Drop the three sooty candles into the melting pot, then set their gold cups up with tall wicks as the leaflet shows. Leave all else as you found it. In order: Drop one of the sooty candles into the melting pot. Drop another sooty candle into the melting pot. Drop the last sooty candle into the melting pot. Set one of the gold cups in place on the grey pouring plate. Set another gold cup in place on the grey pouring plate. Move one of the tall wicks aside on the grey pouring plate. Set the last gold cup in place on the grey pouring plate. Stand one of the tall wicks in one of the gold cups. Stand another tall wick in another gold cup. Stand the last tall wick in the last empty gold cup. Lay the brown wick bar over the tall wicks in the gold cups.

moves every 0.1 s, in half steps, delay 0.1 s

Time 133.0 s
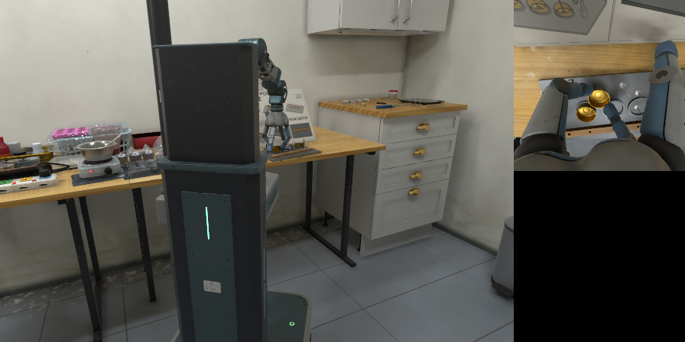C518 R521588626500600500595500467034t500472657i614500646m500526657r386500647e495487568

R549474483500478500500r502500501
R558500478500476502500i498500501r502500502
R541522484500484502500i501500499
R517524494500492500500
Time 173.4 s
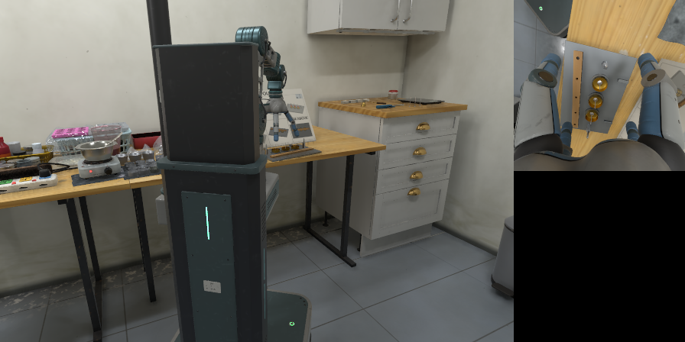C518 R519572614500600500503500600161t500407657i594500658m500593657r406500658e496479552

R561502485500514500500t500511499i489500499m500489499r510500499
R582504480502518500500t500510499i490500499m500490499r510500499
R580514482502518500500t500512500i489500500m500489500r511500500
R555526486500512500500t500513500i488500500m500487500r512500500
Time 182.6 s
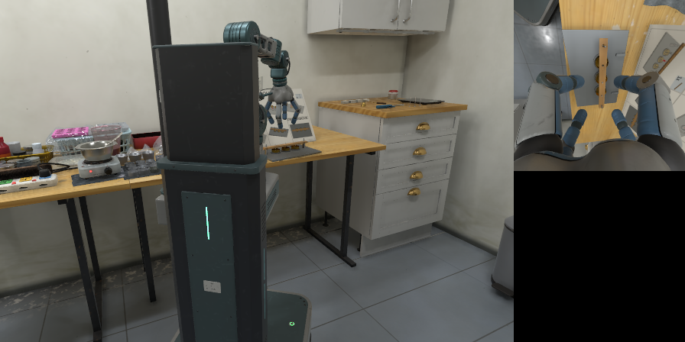C518 R526555609510596525524473593078t500451658i548500657m500548658r452500658e487478530

R482456457524500491500t500485500i515500500m500515500r485500500
R490470470515500494500t500478500i523500500m500523500r476500500
R496486485507500497500t500469500i533500500m500533500r467500500
Rt500473499i530500499m500530499r470500499
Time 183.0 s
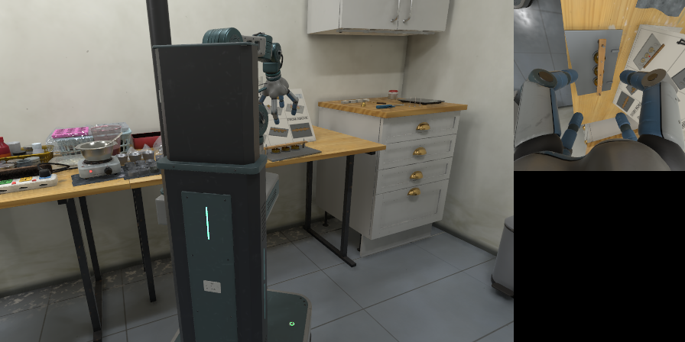C518 R522546600516589542521455587110t500434658i563500658m500563658r436500658e475485511

Rt500484499i519500499m500519499
Rt500493499
R500498500t500498500
hold
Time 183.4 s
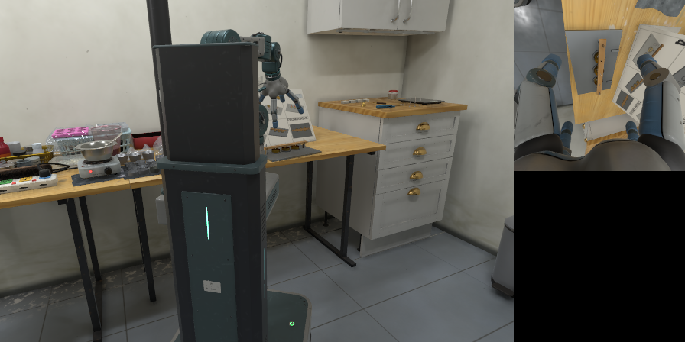C518 R522545600517589542521455587161t500407657i593500657m500593657r407500657e475486510

hold
hold
hold
hold
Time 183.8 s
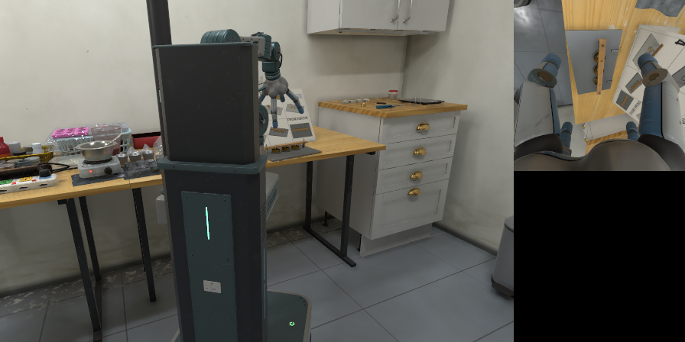C518 R522545600517589542521455587161t500407657i593500657m500593657r406500657e475486510

hold
hold
hold
hold
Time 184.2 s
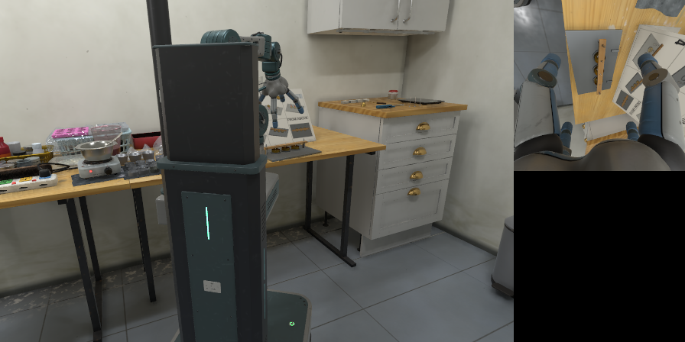C518 R522545600517589542521455587161t500407657i593500657m500593657r406500657e475486510

hold
hold
hold
hold
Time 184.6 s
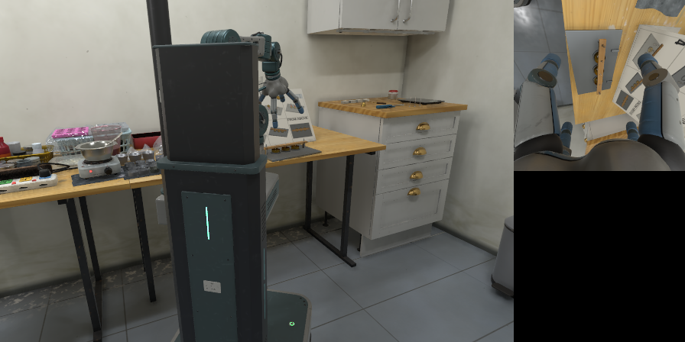C518 R522545600517589542521455587161t500407657i593500657m500593657r406500657e475486510

done
